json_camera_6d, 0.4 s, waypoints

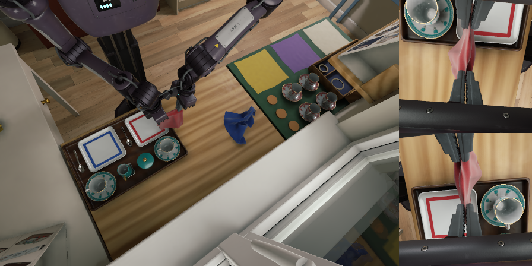R -160 -68 794, 5 25 97, 54 81 -23, 3. L -88 -109 818, -27 43 86, -54 -81 24, 2. Base. Camera 886, 12 -35 -93
{"right": {"position": [-0.160, -0.068, 0.794], "rotation": [0.837, -0.538, 0.098, 0.545, 0.806, -0.232], "gripper": 0.003}, "left": {"position": [-0.088, -0.109, 0.818], "rotation": [-0.795, 0.403, -0.454, -0.543, -0.806, 0.235], "gripper": 0.002}, "base": [0.000, 0.000, 0.000]}

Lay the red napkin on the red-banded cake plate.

{"right": {"position": [-0.161, -0.067, 0.794], "rotation": [0.837, -0.538, 0.099, 0.545, 0.806, -0.231], "gripper": 0.000}, "left": {"position": [-0.090, -0.109, 0.818], "rotation": [-0.794, 0.404, -0.454, -0.544, -0.806, 0.235], "gripper": 0.000}, "base": [0.017, -0.084, 0.001]}
